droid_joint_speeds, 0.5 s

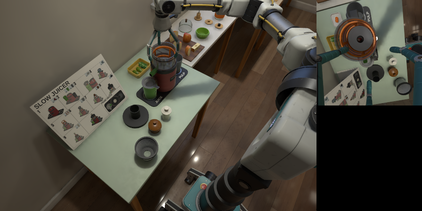R joints 80 45 -76 99 83 -98 -89, 607 -242 306, 0 -1 -100, -78 63 -1, 125, tips 0 -69 199, 59 35 199, -60 34 200. Torso joints 467. Base. Camera 105 367 990, 37 -43 -82, -76 -65 0

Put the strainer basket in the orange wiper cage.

[-0.16, -0.19, -0.05, 0.38, -0.13, 0.02, 0.99, 0.29, 0.000, 0.000, 0.000, 0.000, 0.000, 0.000, 0.000, 0.000, 0.000, 0.000, 0.000, 0.000, 0.000]
